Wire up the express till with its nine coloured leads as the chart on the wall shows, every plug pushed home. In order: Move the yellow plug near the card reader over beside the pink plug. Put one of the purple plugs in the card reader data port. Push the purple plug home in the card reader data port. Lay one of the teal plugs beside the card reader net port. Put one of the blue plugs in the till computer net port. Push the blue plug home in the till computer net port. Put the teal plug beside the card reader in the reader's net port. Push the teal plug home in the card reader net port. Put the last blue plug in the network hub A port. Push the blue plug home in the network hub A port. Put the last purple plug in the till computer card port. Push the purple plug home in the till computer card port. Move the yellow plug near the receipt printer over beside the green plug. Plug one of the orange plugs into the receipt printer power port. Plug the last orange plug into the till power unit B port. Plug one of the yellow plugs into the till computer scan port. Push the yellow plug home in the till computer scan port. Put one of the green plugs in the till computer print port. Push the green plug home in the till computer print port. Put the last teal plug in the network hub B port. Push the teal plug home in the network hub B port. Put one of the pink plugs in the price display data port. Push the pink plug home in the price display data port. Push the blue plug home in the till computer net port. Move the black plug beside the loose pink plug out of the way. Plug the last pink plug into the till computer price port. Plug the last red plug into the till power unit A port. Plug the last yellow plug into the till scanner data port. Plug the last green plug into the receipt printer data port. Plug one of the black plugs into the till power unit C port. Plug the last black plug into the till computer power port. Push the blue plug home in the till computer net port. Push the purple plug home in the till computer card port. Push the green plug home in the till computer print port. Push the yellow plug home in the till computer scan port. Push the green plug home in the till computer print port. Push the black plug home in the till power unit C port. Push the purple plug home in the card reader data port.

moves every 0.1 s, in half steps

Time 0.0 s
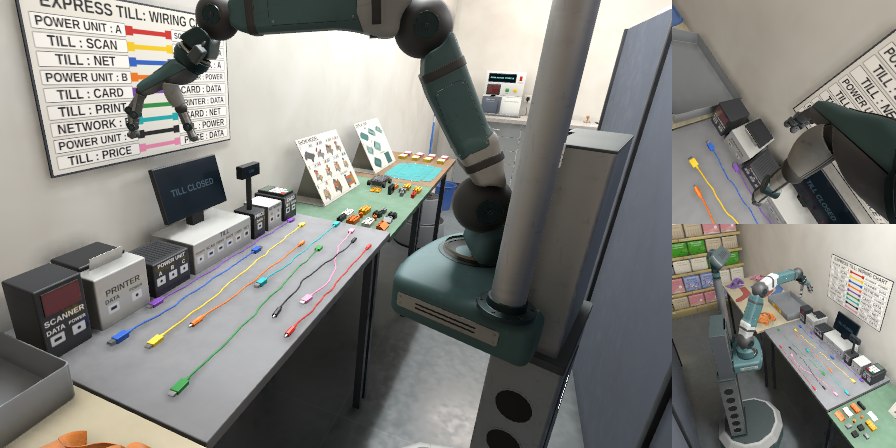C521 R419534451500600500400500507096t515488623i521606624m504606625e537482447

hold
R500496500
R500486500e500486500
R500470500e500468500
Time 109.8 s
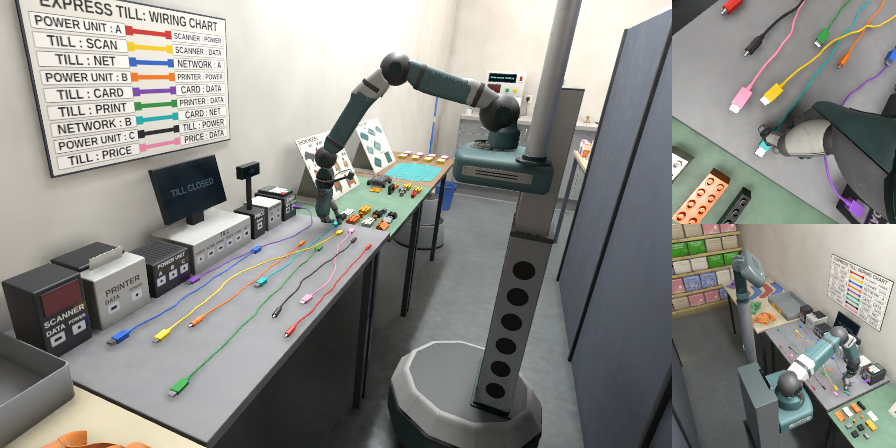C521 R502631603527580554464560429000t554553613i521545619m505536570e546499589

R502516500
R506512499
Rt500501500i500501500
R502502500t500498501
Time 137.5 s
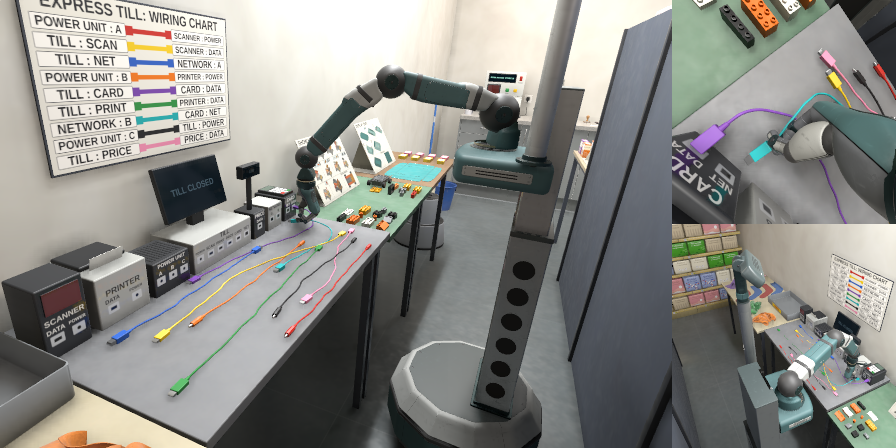C521 R472630595443580519576560475000t538555614i520542618m505536570e542508583

R504516499t499494502
R501516498t500496502i501504502
R502510500t500498501i501507503
R502504500t500501500
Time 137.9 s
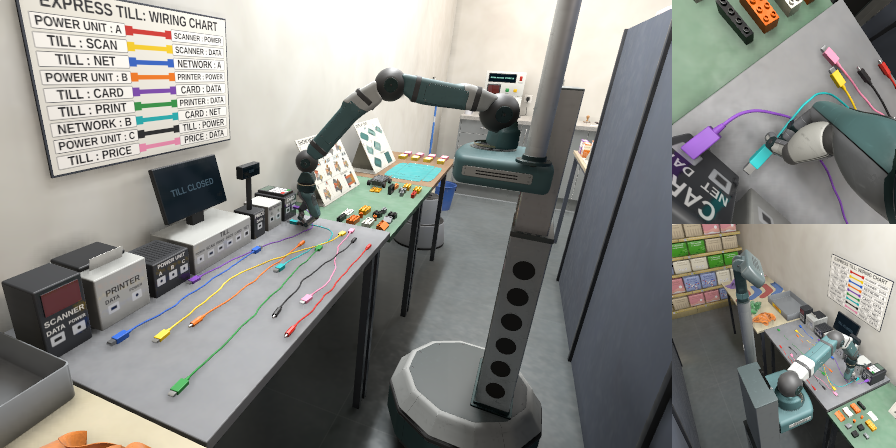C521 R473632595443580519576560475000t539551615i521545620m505536570e542510583

Rt498505499i500506502
R500500500t498507497
Rt497507497i499502500
Rt500506497i499498499
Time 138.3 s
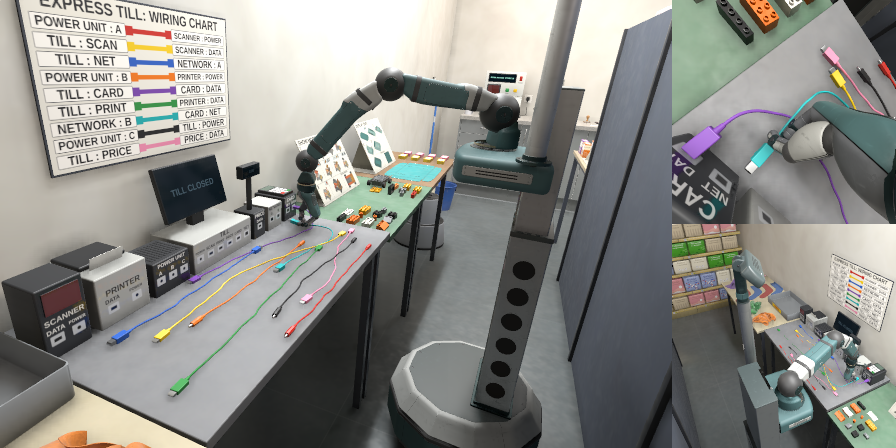C521 R473632595443580519576560475000t537556614i520549621m505536570e542510583

Rt500506497i499494497
Rt500506497i500494498
Ri500494498
Rt500503498i501499500
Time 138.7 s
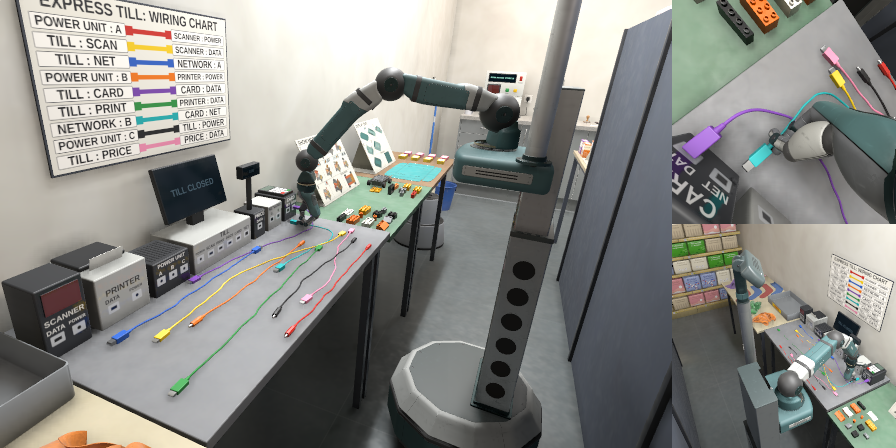C521 R473632595443580519576560475000t538559613i520543619m505536570e542510583

Rt499500500i501502501
Rt499497501
Rt499494502
hold
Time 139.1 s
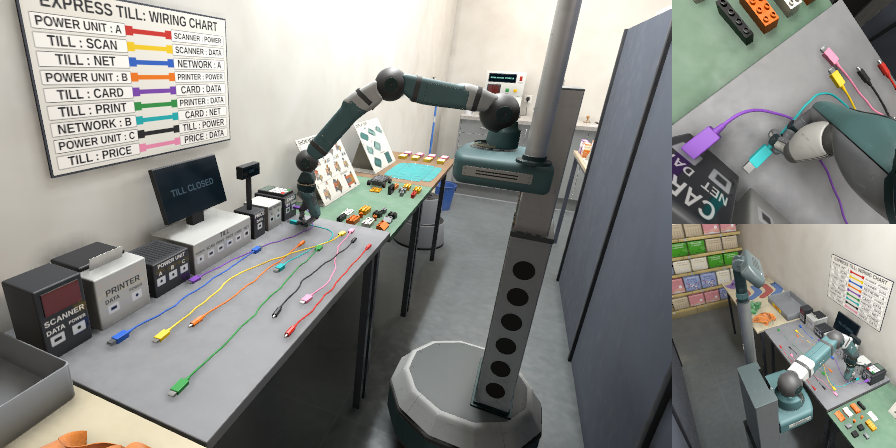C521 R473632595443580519576560475000t538557613i521544619m505536570e542510583

Rt499494502
hold
Rt500502499i500502501
Rt500504499i500503501
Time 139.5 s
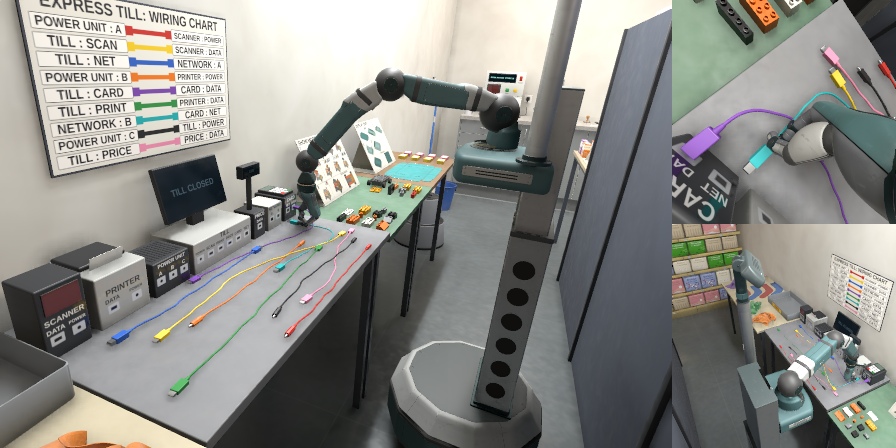C521 R473632595443580519576560475000t537553614i521544619m505536570e542510583

Rt505502501i499504502
Rt505501501i499504501
Rt500502501i499502501
Rt499504497i500499499
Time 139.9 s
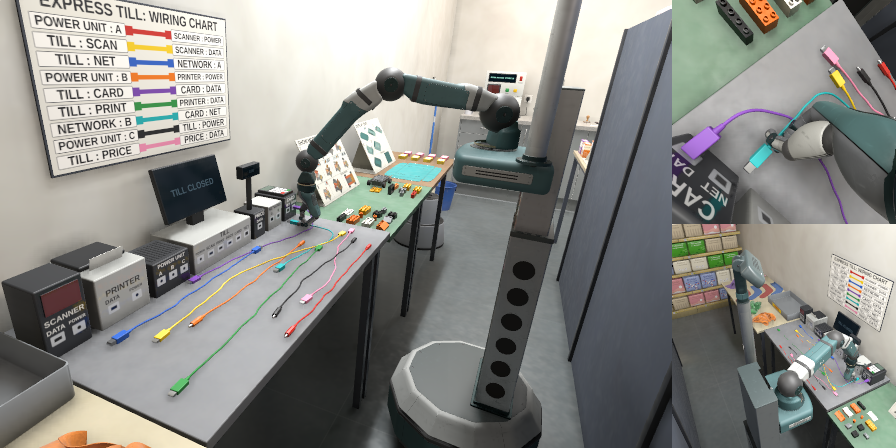C521 R473632595443580519576560475000t541556615i520548621m505536570e542510583

Ri501497499
Rt499500498
Rt499498498
Rt500498498
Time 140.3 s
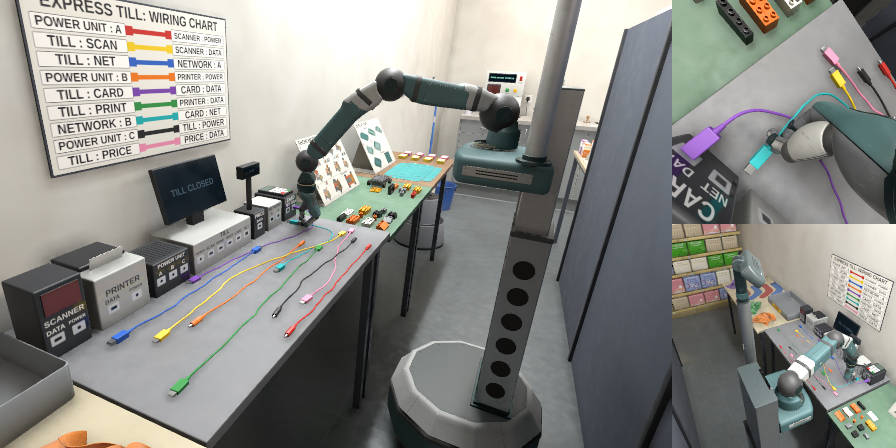C521 R473632595443580519576560475000t540556612i521545620m505536570e542510583

Rt498501498
Rt502501502
Rt504501502
Rt505501502
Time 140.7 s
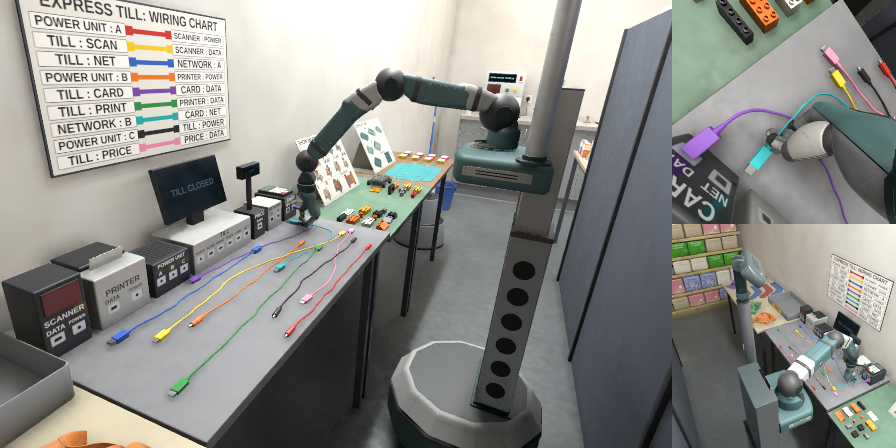C521 R473632595443580519576560475000t542556613i521545620m505536570e542510583

Rt500500502
Rt499502499
Rt498502497
Rt499499498
Rt500496499
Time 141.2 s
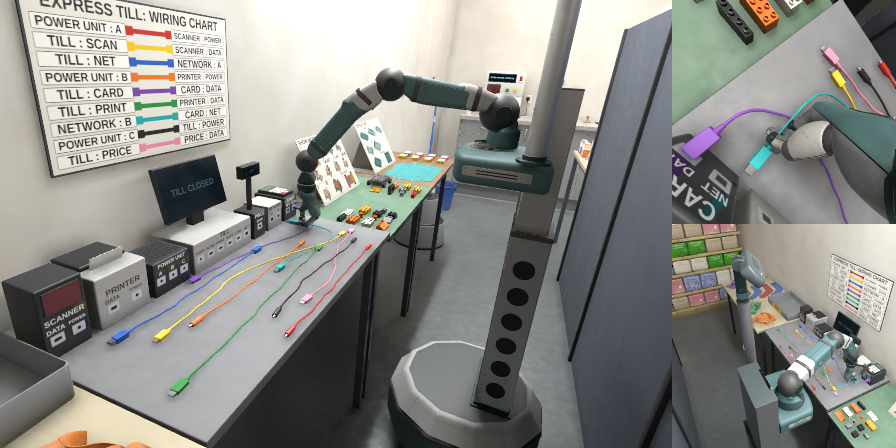C521 R473632595443580519576560475000t542557612i521545620m505536570e542510583

Rt500498499
Rt500500501
Rt504502501
Rt505501501
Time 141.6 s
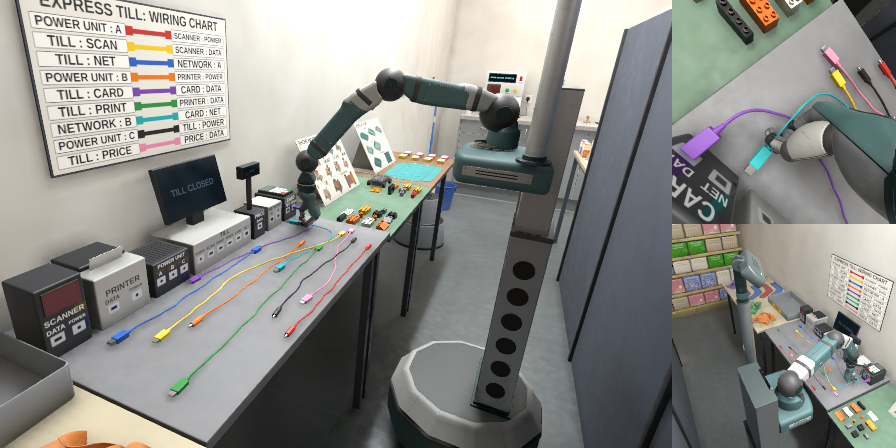C521 R473632595443580519576560475000t544555613i521545620m505536570e542510583

R500494500t505501500
R500480500t505501499
R500468500500502500500t505501499
R501464496500508500500t504501499
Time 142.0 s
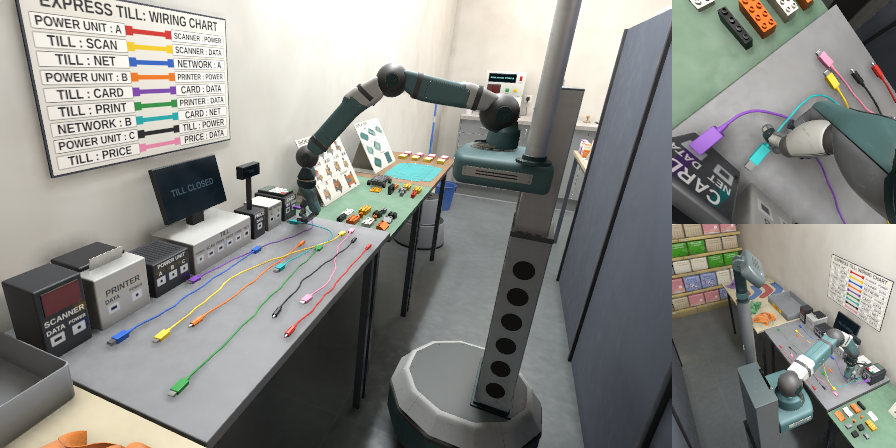C521 R473628595443580520575560474000t551556612i521545620m505536570e543507583

R501468489500516500500t504501499
R501468481500530500500
R502470477500538500500
R500472477500536500500
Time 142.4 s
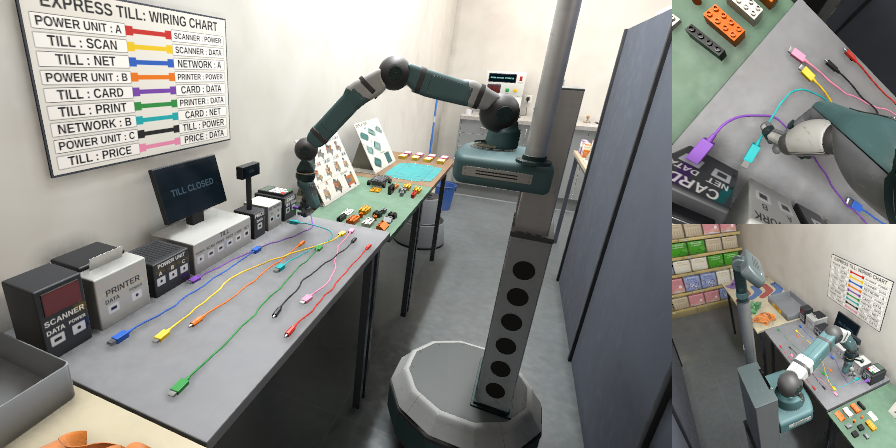C521 R473621591449580532568560458000t554557611i521545620m505536570e544502580

R502480483500528500500
hold
hold
R500500500500500498500
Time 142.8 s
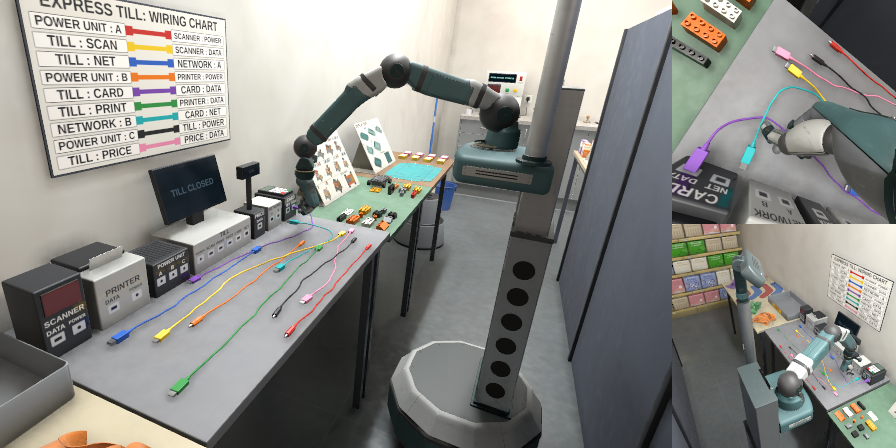C521 R474619590452580536564560452000t554557611i521545620m505536570e544501579

hold
R500500500500500500500
Rt497498502
Rt500498501
Rt500498501
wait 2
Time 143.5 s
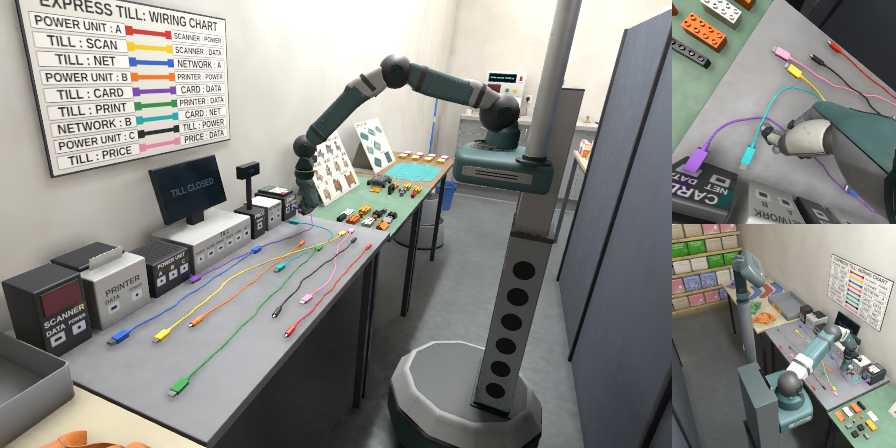C521 R474619590452580536564560452000t553555612i521545620m505536570e544501579

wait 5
Rt497499501i500508505
Rt505500498
Ri500508505
Rt505501498
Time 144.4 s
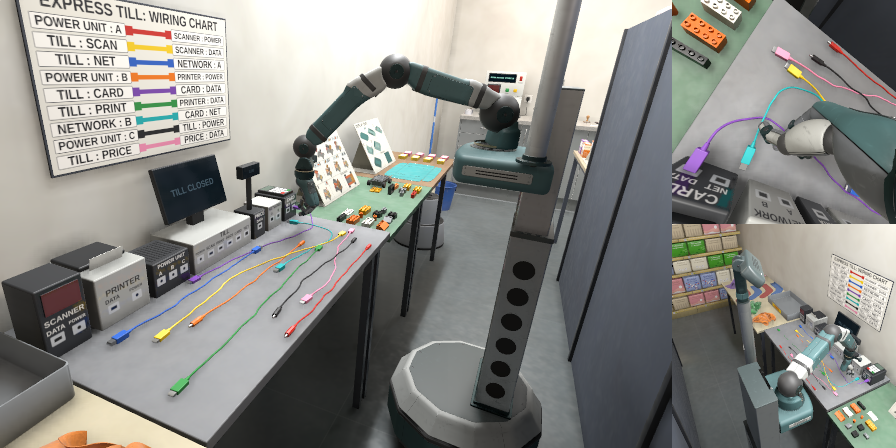C521 R474619590452580536564560452000t556555611i521553625m505536570e544501579

Rt502501499
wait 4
Rt495499502i500493496
hold
Ri500493495
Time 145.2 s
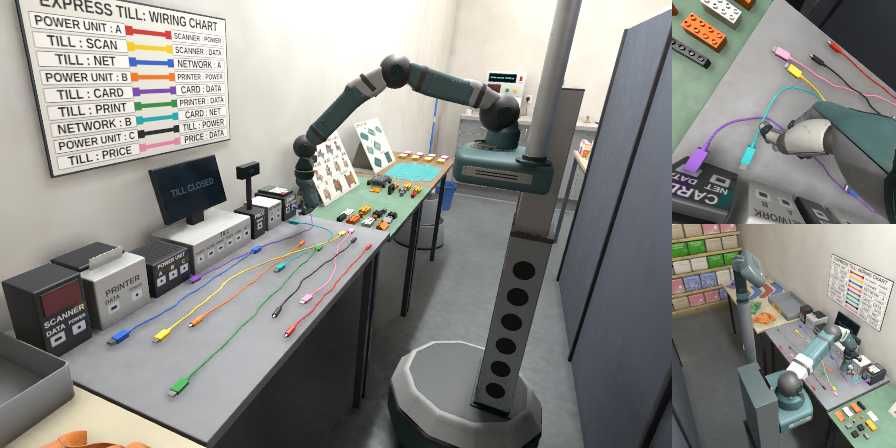C521 R474619590452580536564560452000t555555612i521549623m505536570e544501579

Ri500496497
hold
hold
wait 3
R490512509500492500500t500499500
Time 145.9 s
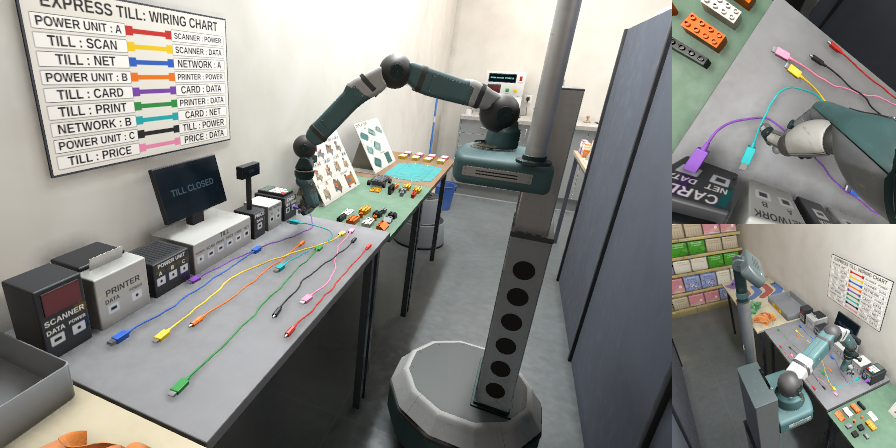C521 R473619590452580536564560452000t553555612i521545620m505536570e544501579

R480524517500482500500
R473534525500476502500
R471536526500472502500
R478534520500478500500
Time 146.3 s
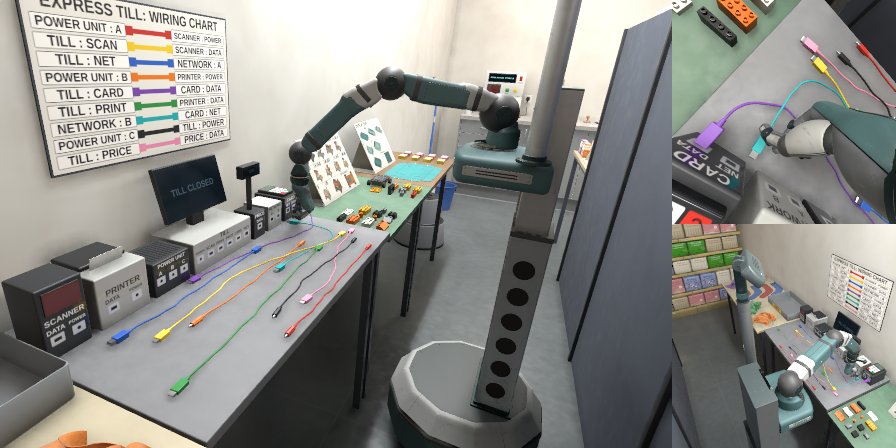C521 R468627595446580527571560464000t553554612i521545620m505536570e542510582

R485530514500486500500t500501500
R492526508500492500500
R499522502
R500516502t500499500
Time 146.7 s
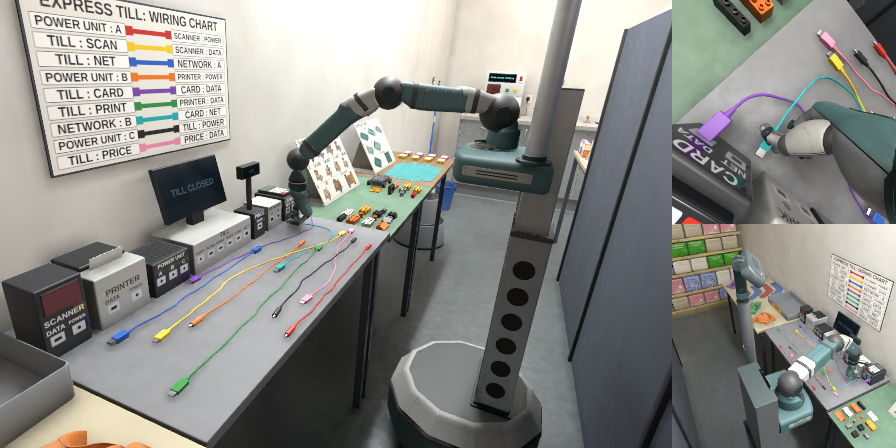C521 R466632596445580524573560468000t553555612i521545620m505536570e541517583

R503512503t500498501
Rt501494502i499500500
Rt501494502
Rt501494502i499501500
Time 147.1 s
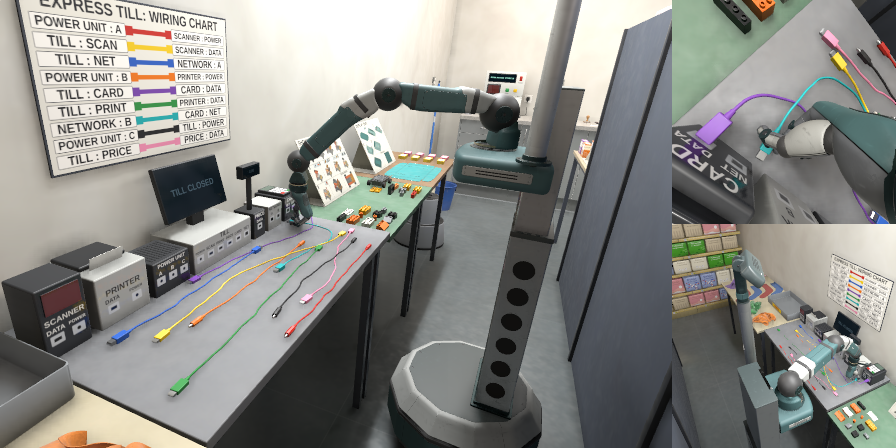C521 R466633596445580524573560468000t554549614i520545620m505536570e541518583

Rt500499500i500501500
Rt499503499i501500500
Rt489504502
Rt489504502
Rt489504502
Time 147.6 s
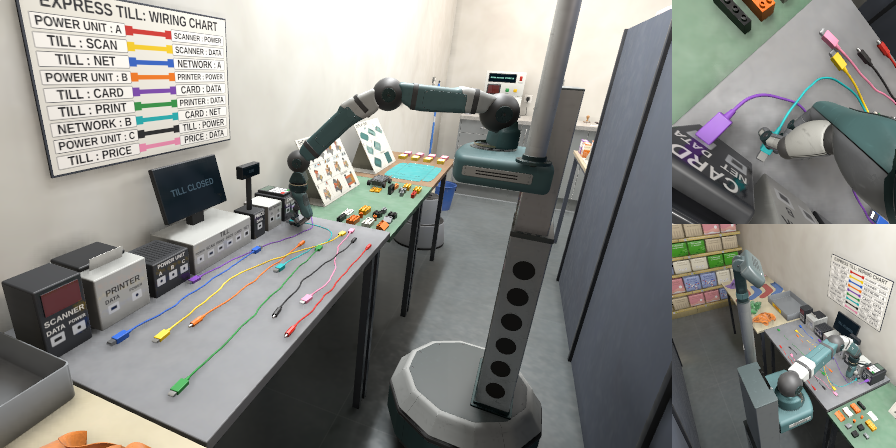C521 R466633596445580524573560468000t550550615i521546620m505536570e541518583

Rt489504501
Rt489503502i499498499
Rt489501502i499496498
Rt490500503
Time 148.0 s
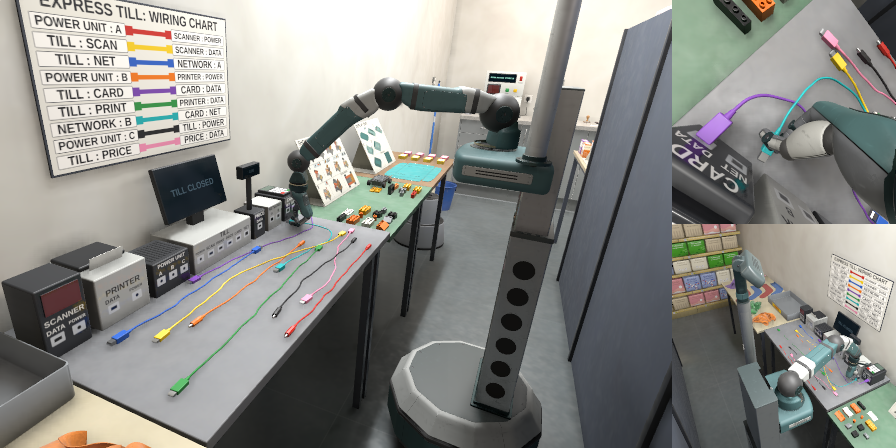C521 R466633596445580524573560468000t548550616i520546620m505536570e541517583

Rt491498503
hold
hold
hold
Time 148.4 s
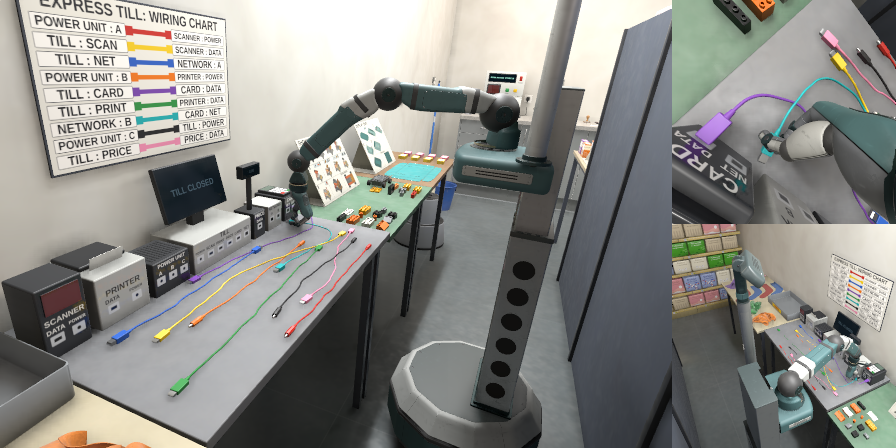C521 R467633596445580524573560468000t548548617i520545620m505536570e541518583

R499498502
R499488502
R500478500
R502472500
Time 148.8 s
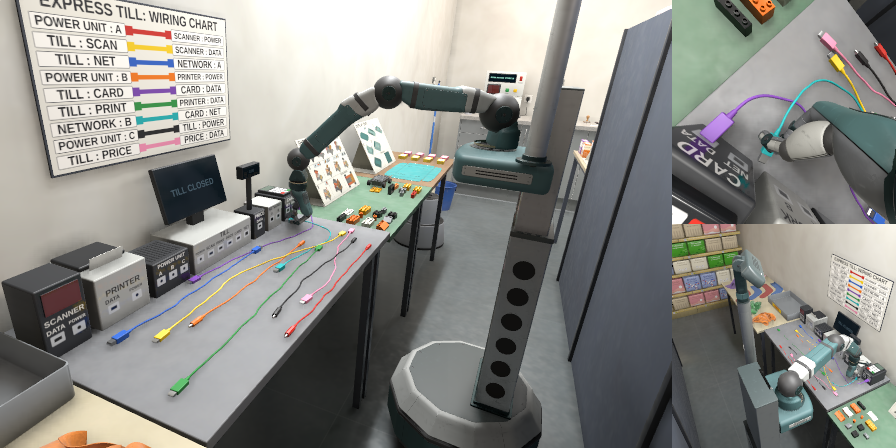C521 R466631597445580524573560468000t547547617i520546620m505536570e541516583

R500474500
R500484500
hold
hold
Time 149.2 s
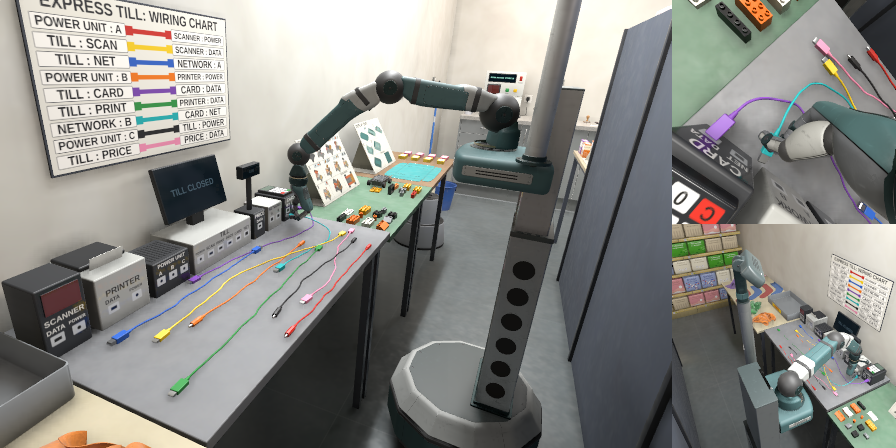C521 R466627596445580524573560468000t547547617i520546620m505536570e542512583

hold
R504488499500502502500
R508478500501502504500
R510482506500506508500
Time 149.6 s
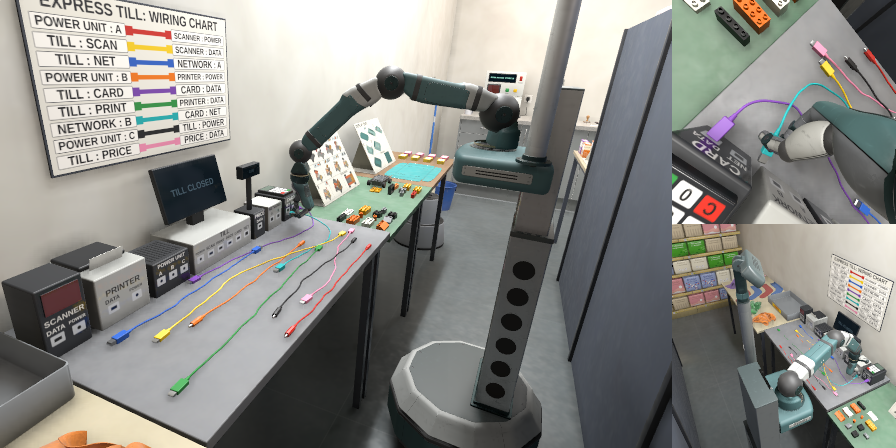C521 R467624596443579525571562467000t547547617i520546620m505536570e542509583

R510494514501512512500
R507502519500514516500
R505504519500514516500
R505506519500514516500
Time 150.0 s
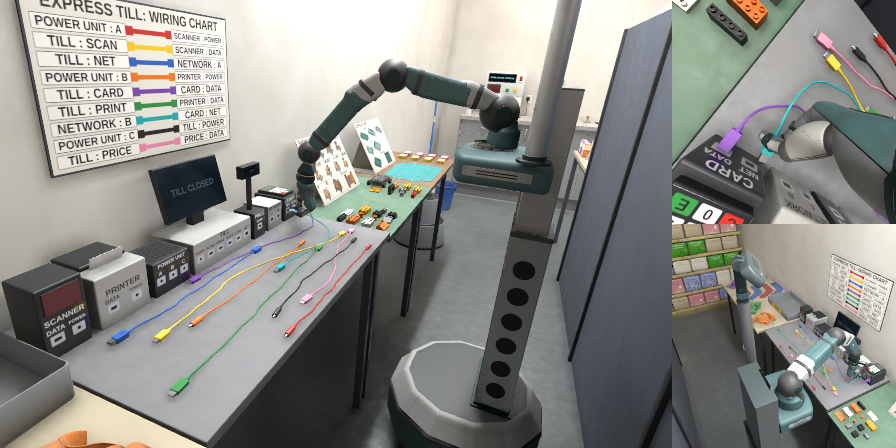C521 R469624600438572532560570461000t547547617i520546620m505536570e544504585

R504504517500514516500
R503502512
hold
R500500500500500500500
hold
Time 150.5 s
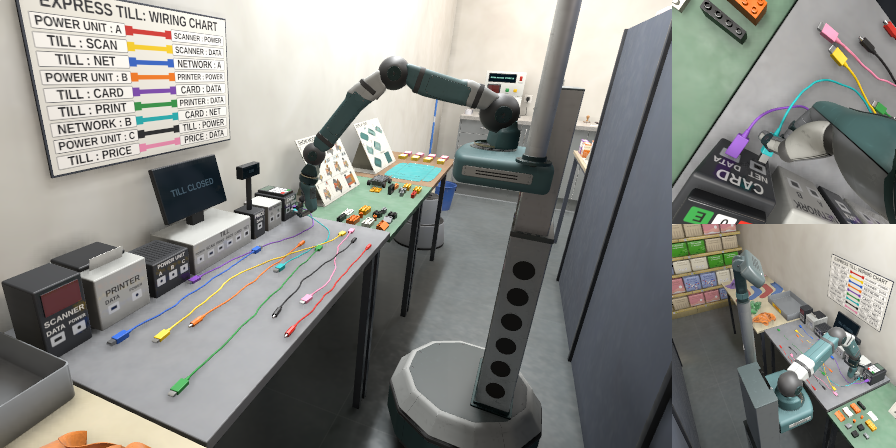C521 R469625603435568535554573458000t547547617i520546620m505536570e544502586

hold
R494500501
R486500503
R487500505500500498500
R491498504
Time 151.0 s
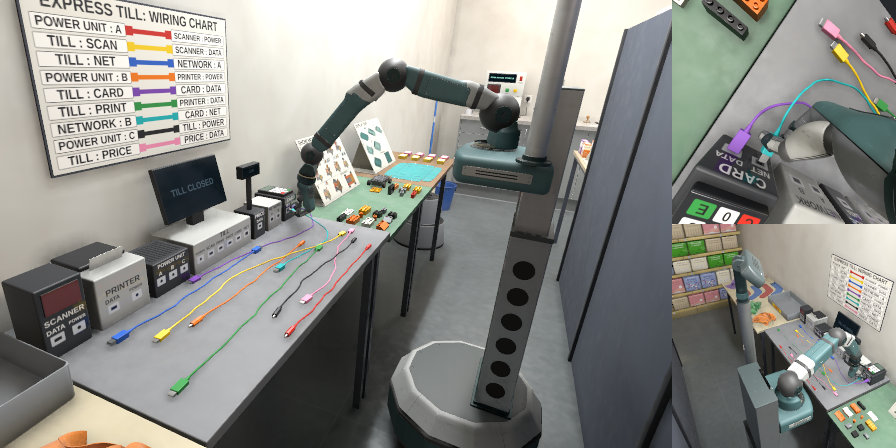C521 R467625603436568535554573458000t547547617i520546620m505536570e544504586

R495498503
R494500501
hold
R494498500
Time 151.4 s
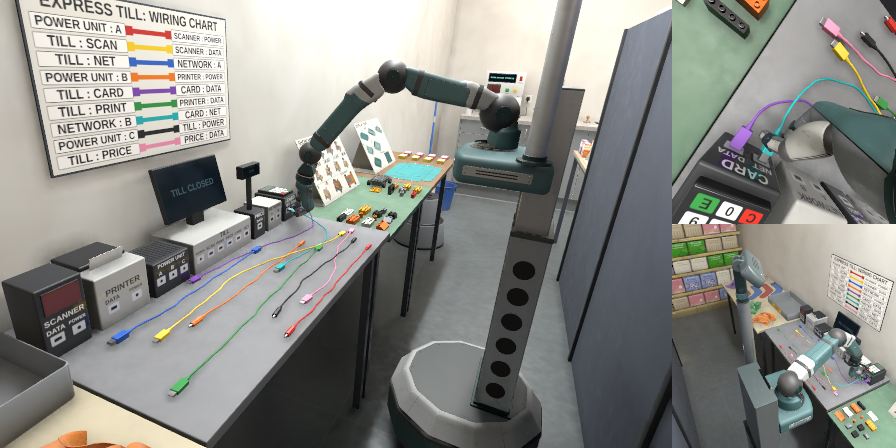C521 R466625603436568535555572458000t547548616i520546620m505536570e544505586

hold
hold
R499500504
R500498506
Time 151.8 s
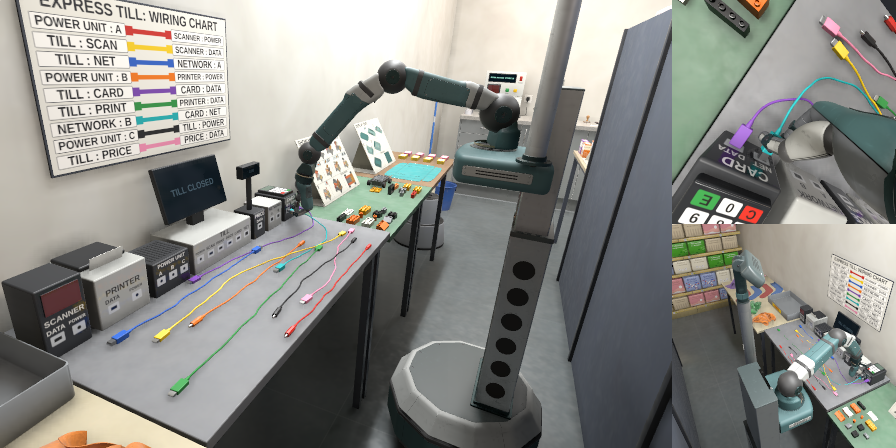C521 R466624603436568535554572458000t547547617i520547621m505536570e544505586

hold
R499498504
R499498502
hold
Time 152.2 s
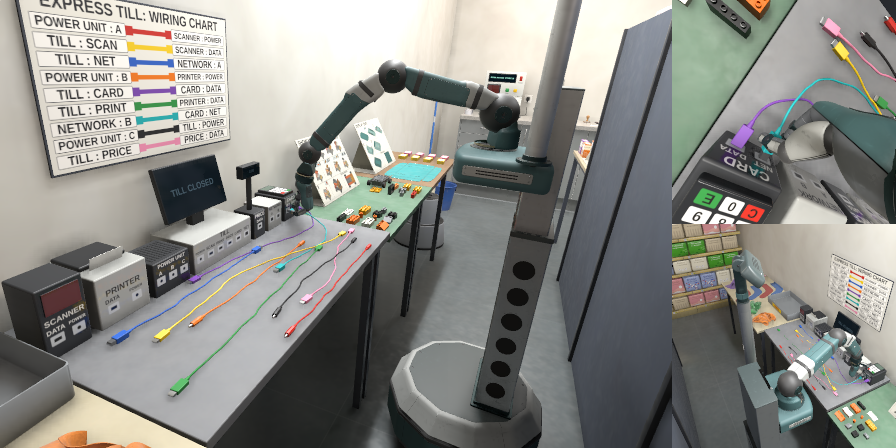C521 R466624604436568535555573458000t546545618i520548621m505536570e544505586

R496500501
hold
hold
hold
hold
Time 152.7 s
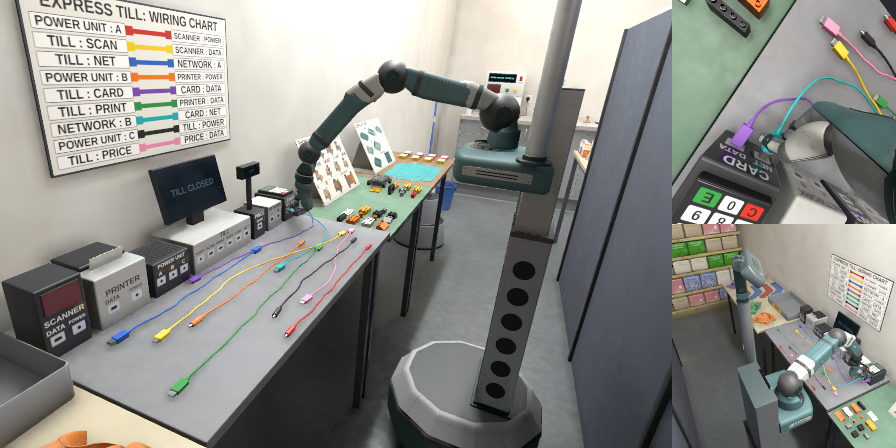C521 R465624604436568535554573458000t546545618i520548621m505536570e544505586

hold
R496498501
R496498499
R496498499
R494498501
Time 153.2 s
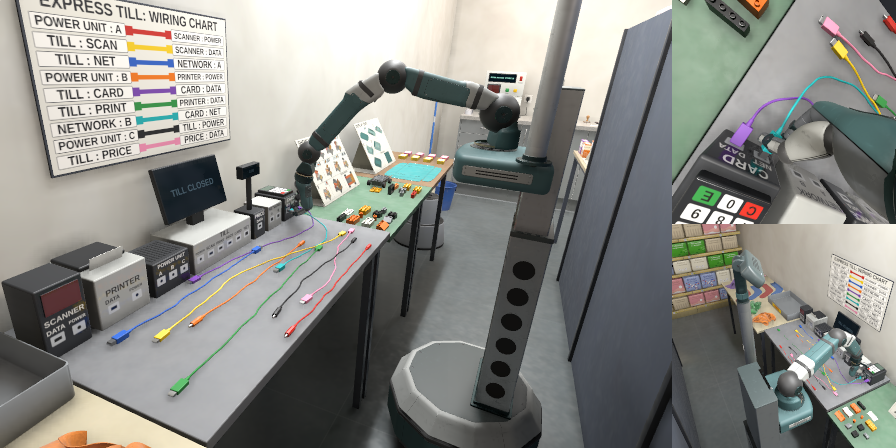C521 R465624603436568535554572458000t546545618i520548621m505536570e543505586

R495498505
R498500507
R498500507
R495500505
